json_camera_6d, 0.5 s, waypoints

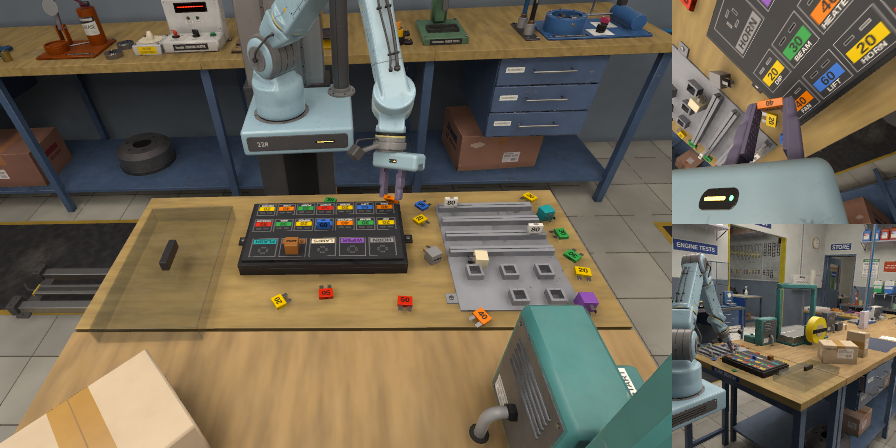R 108 -69 886, -5 97 24, -76 -19 62, 26. Base. Camera 1485, -5 -75 -66
{"arm": {"position": [0.108, -0.069, 0.886], "rotation": [-0.648, 0.155, -0.746, -0.760, -0.190, 0.621], "gripper": 0.026}, "base": [0.000, 0.000, 0.000]}

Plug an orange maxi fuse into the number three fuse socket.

{"arm": {"position": [0.038, -0.051, 0.862], "rotation": [-0.455, 0.368, -0.811, -0.812, 0.203, 0.548], "gripper": 0.017}, "base": [0.000, 0.000, 0.000]}
